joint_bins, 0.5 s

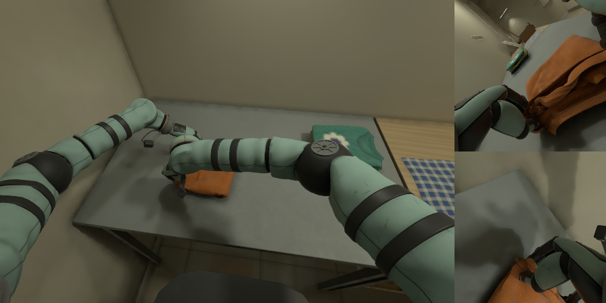R joints 85 -3 -89 61 80 -54 25, 425 211 38, 13 -20 -97, 24 96 -16, 4, tips 13 32 103, 17 50 105, 4 49 105. L joints 53 45 -50 61 130 -68 -57, 564 207 38, 6 -15 -99, -20 97 -16, 0, tips 12 -36 102, 18 -49 105, 3 -49 105. Torso joints 274. Base. Head 8 46. Camera 122 13 596, 62 10 -78, 14 -99 -1

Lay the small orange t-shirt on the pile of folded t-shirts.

133 142 133 150 126 126 138 0 128 128 128 128 128 128 128 128 128 132 141 123 155 113 139 153 0 128 128 128 128 128 128 128 128 128 128 128 128 128 128 128
